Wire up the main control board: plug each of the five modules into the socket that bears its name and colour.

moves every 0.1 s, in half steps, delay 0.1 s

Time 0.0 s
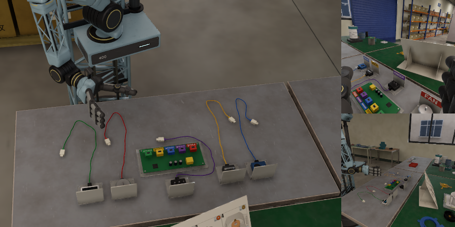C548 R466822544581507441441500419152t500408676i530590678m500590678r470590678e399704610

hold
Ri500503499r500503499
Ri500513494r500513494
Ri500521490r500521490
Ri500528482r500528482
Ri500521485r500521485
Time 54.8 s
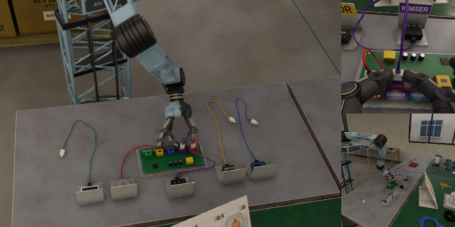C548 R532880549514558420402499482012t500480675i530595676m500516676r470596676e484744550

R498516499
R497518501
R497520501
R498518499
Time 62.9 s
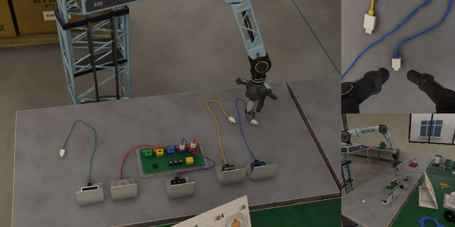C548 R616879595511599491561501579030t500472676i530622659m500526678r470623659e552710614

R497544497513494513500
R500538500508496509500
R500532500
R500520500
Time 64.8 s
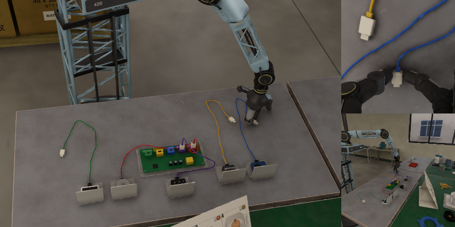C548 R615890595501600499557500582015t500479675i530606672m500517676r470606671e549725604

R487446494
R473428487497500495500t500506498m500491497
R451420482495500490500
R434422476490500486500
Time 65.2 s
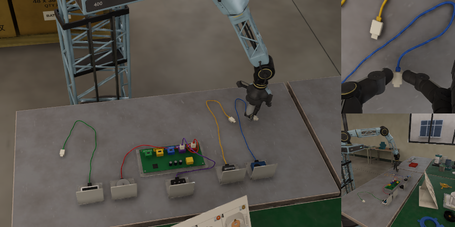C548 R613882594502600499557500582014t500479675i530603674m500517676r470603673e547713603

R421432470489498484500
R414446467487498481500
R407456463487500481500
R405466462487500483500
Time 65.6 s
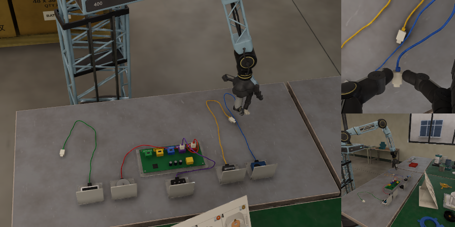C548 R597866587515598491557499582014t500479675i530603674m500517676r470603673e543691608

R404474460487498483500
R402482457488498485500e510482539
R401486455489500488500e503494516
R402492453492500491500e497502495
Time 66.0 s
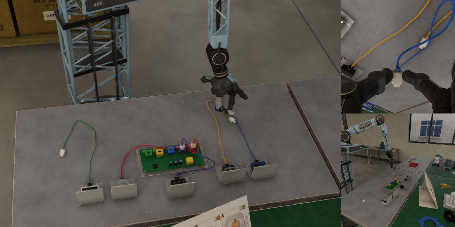C548 R578860579528595483556499583014t500479675i530603674m500517676r470603673e544682618

R404498453496500494500e491506476
R404504452e483510456
R405508450499500502500e474510445
R404514447503498505500
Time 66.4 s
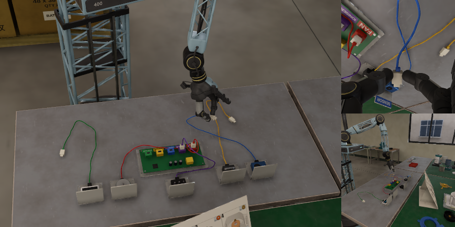C548 R558859569532592479556499583014t500479675i530602674m500517676r470603673e542683614

R408518448503498509500
R410524447506500513500
R414528446508500513500
R420536442510500516500
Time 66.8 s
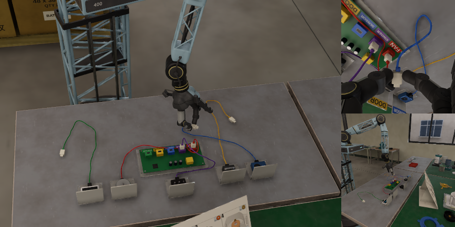C548 R539862559527594482555500583014t500479675i530602674m500517676r470603673e534685599

R428540445511500516500
R449538456512500515500
R465530465508500513500e427518427
R477526475506500513500e428516436
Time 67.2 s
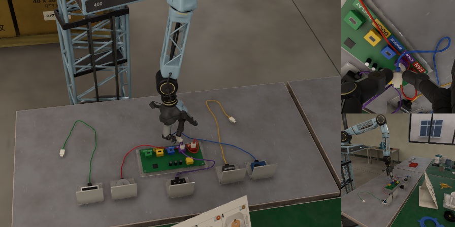C548 R526869549518598488555500583014t500479675i530602674m500517676r470603673e518689580

R485524489507500511500e411514431
R488516492508500509500
R494506487
Re440506465
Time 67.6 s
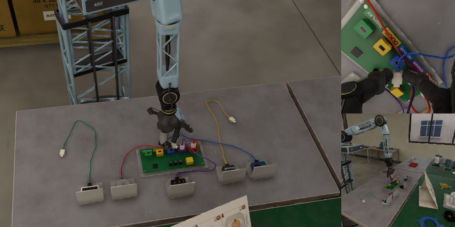C548 R521875545509599494555500584014t500479675i530602674m500517676r470603673e501692566

hold
hold
R498500499
hold
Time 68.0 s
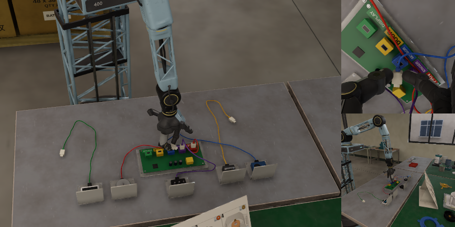C548 R521875544509599494555500584014t500479675i530602674m500517676r470603673e493693562

hold
hold
hold
hold
R497510508
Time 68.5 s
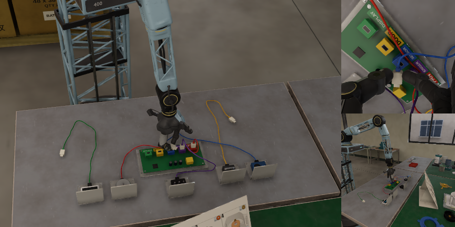C548 R521875543509599494555500584014t500479675i530602674m500517676r470603673e492693562

R494518511498502499500e598510549
R496522513497502497500e629520570
R497520509494500494500e624526572
R493522508492500491500e600536560
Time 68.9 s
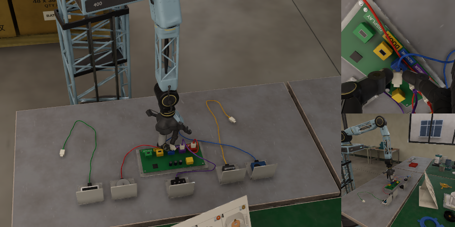C548 R520878545510599494555500583014t500479675i530602674m500517676r470603673e507695569

R492518504491500489500e584536553
R496516507489500482500e578546551
R498510506483498473500e571554547
R494508504478498470500e555564533
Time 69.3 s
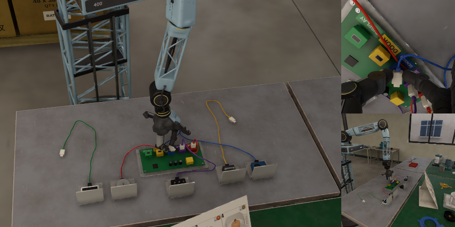C548 R519882546519597488555499583014t500479675i530602674m500517676r470603673e524703580

R493510502475500467500
R495512503475500467500
R495512503477500467500
R495514503477500467500
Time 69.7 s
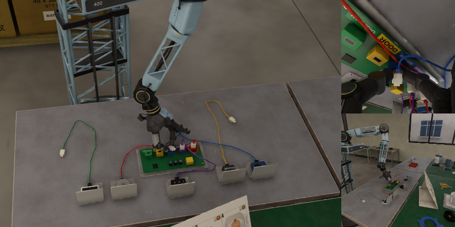C548 R519883547540588474555500583014t500480675i530602674m500517676r470603673e532715583

R497514503478500465500
R496512505485500476500
R499506504494500487500
hold
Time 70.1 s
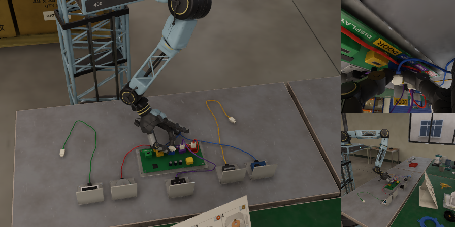C548 R518884547556573462555500583014t500480675i530602674m500517676r470603673e529728578

R501504503
R499504502500500500500
Rt500507498i500506496m500487496
R499498502502500501500t500514495i500508495m500477490r500507495
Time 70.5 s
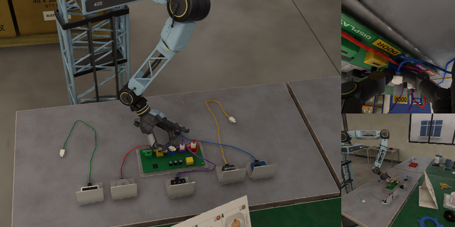C548 R518884547558572461555500583014t500480675i530602674m500517676r470603673e529730578

R499490502504500499500t500521491i500507495m500468483r500507496
R500478500519504494500i500505496r500506496
R499468497533508488500t500522491i500502499m500468484r500504497
R498460493549512485500i500496502m500469484
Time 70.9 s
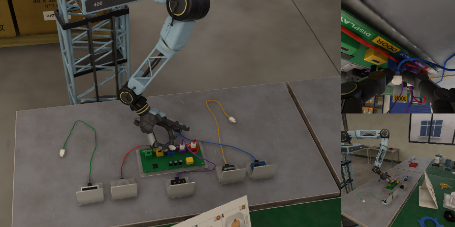C548 R518882547559573464556496583012t500480675i530608670m500516676r470607671e527726576

R496456492559518486500i500493504r500497502
R498456493563526489500t500521491i500495503r500495503
R499458496561532493500i500495502e428428470
R501462496559538494500e441436481
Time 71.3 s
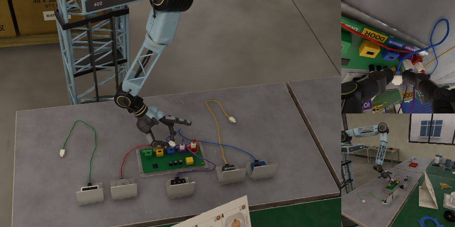C548 R518874546562576482562466570012t500480675i530604672m500516676r470607671e511711567

R501466496558548496500
R501470496556558497500i500495502r500498501
R501480498552566496500
R503490499548570495500
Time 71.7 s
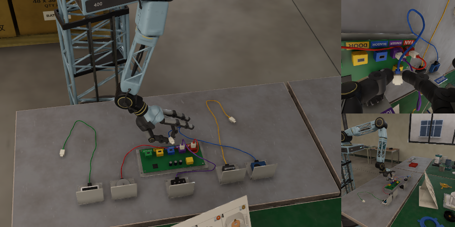C548 R518866545562578495577441522012t500480675i530599674m500516676r470603673e500699563

R502498501544572494500i500497501r500498501
R502498501540572492500
R501500503537574491500
R502500501533576490500
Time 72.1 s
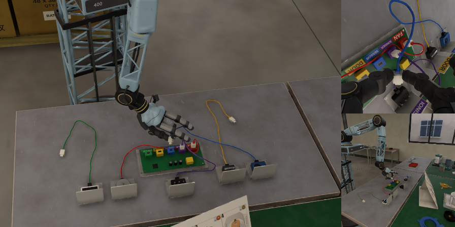C548 R519865545561579490573439470012t500480675i530595676m500516676r470601674e491695560

R501500503530576487500m500468483r500498501e480500491
R501500503528576486500
R503502505527578483500
R503504503523578480500
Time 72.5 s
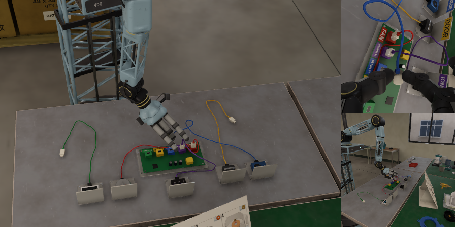C548 R519865545557578474533449420012t500480675i530594676m500516676r470600675e485695558

R503506503521578480500
R504508501520578479500
R505510504516578476500
R505510504513578473500e498542487
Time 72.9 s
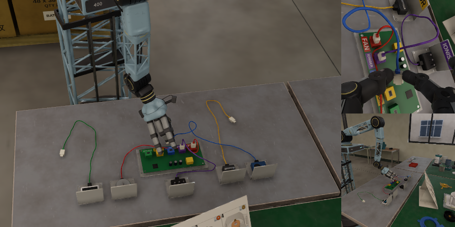C548 R519866545548576457477464410012t500480675i530594676m500516676r470599675e482699555

R503510503511578472500e496546486
R505512504508576471500
R505512504504576470500
R505512504499572470500
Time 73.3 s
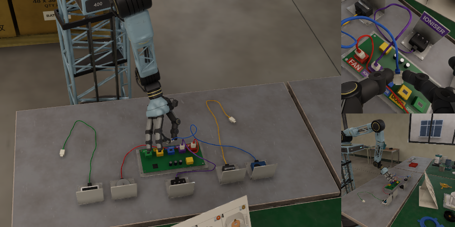C548 R520868545534573441427481435012t500480675i530594676m500516676r470599675e480708552

R505510504492560472500
R505510504487546477500
R502508501487528483500
R502506501487514489500
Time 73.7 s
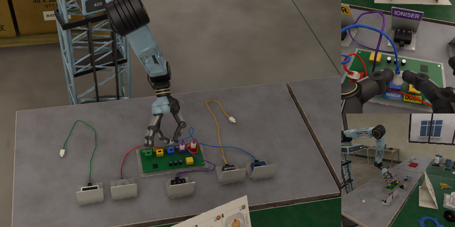C548 R520870545518566427404497473012t500480675i530594676m500516676r470599675e479722549

hold
hold
hold
hold
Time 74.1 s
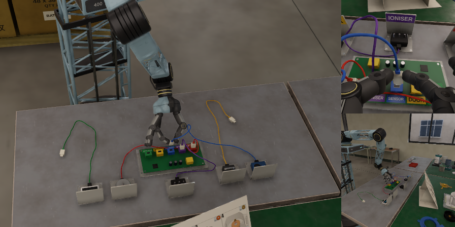C548 R521870545516560422402500479013t500480675i530594676m500516676r470599675e479728549

hold
R500500500500502500500
Rt500522490m500469484r500499500
hold
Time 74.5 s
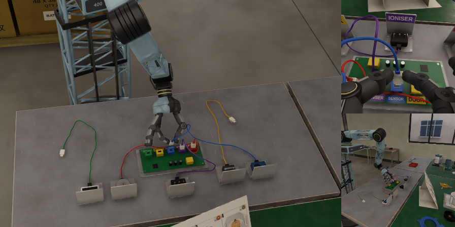C548 R521870545516560422402500480013t500480675i530594676m500516676r470599675e480728549

R500502500496500499500
R501512496491502497500r500497501
R503522492486504498500
R504524489484506497500
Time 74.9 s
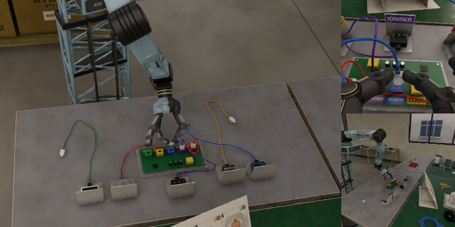C548 R521871545516558420402501481013t500481675i530594676m500517676r470597675e480731549

R503520491487506496500
R500516494489504496500
R499512497492502497500
R500508500
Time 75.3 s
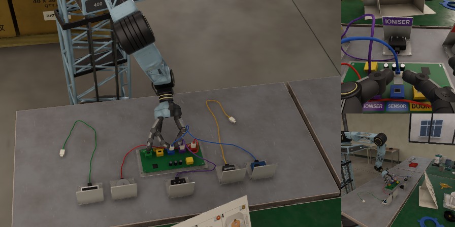C548 R521875543514550415401501484013t500481675i530594676m500517676r470595676e484741550

hold
hold
hold
hold
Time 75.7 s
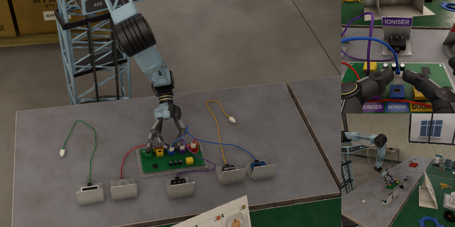C548 R521876543514549414401501485013t500481675i530594676m500517676r470595676e484743550

hold
hold
hold
R503502505501504503500
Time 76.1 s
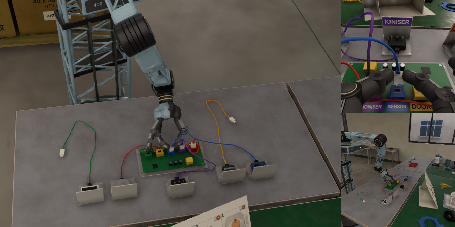C548 R521876543514549414401501485013t500481675i530594676m500517676r470595676e484743550

R503504509504508506500
R505506510504508506500
R502506507503506503500
R501508504
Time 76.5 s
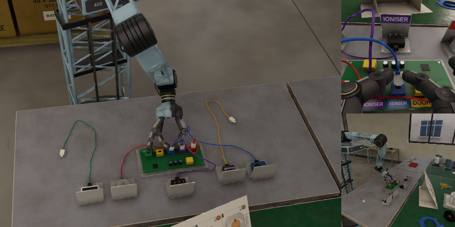C548 R522877544509551414401499488013t500481675i530594676m500517676r470595676e485743551

R499508502
R500510500
R500510500
R498510499
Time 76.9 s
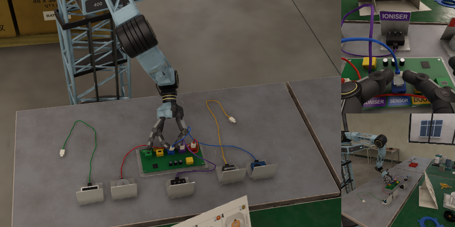C548 R522879545508551414401499490013t500481675i530594676m500517676r470595676e486745551

R498512499
hold
hold
hold
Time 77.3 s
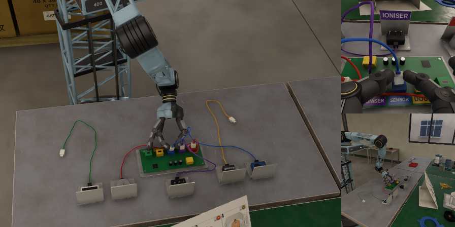C548 R522879545508551414401499490012t500482674i530594676m500517677r470596676e486745551

hold
hold
hold
hold
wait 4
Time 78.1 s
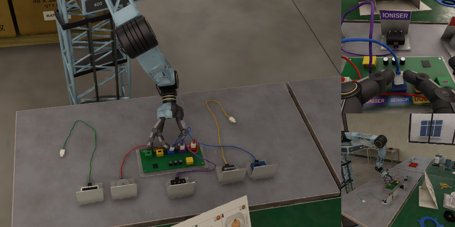C548 R522879545508551414401499490012t500482674i530594676m500518677r470596676e486745551

hold
hold
hold
hold
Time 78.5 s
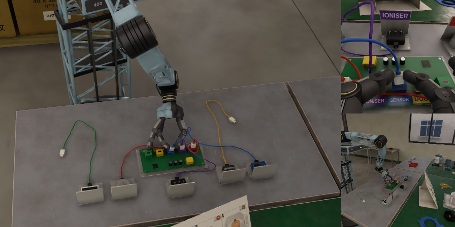C548 R522879545508551414401499490012t500482674i530594676m500518677r470596676e486745551

hold
hold
hold
hold
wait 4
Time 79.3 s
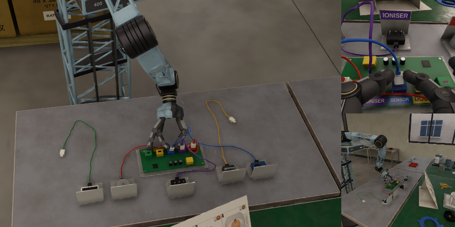C548 R522879545508551414401499490012t500482674i530594676m500518677r470596676e486745551

hold
hold
hold
R497508497
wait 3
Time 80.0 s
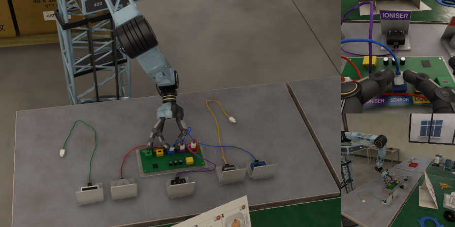C548 R522879545508551414401499490012t500482674i530594676m500517677r470596676e486745551

hold
hold
hold
R497502495503500499500
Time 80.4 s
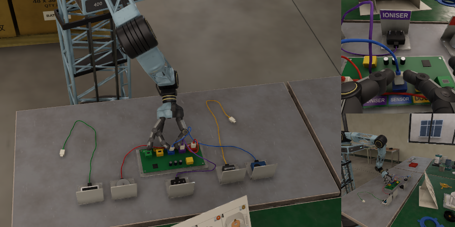C548 R522879545509551414401499490012t500482674i530594676m500518677r470596676e486745551

R496498494501500496500
R496498492
hold
R497502495500500500500
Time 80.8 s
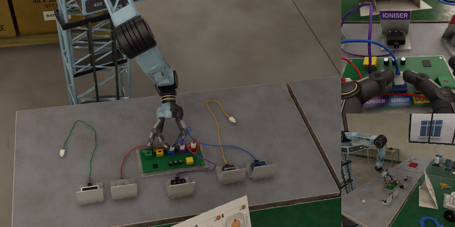C548 R522879545510552415401502490012t500482674i530594676m500518677r470596676e484745551

R497504495
R497508497
R497510497
hold
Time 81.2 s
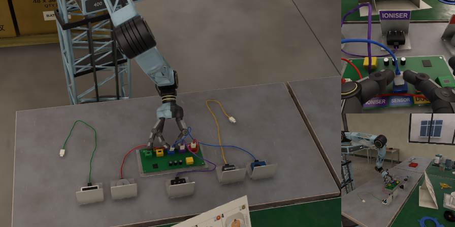C548 R522879545509551415400502490012t500482674i530594676m500518677r470596675e484745551

hold
R494510498504498501500t500516494m500474488r500497501
R494510500509496503500t500512496m500479491
R493510502513494504500t500510497m500483493
R492510506515494505500t500508497m500486494r500498501
